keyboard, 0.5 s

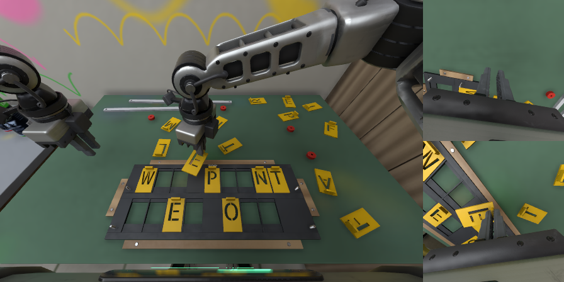R -30 319 241, 1 100 1, 39 -1 92, 4. L -328 307 234, 0 100 0, 0 0 100, 14. Base. Head 0 50. Camera 396, 0 76 65, 100 0 0

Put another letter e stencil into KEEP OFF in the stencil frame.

R> a89 f17 s95 q18 x4
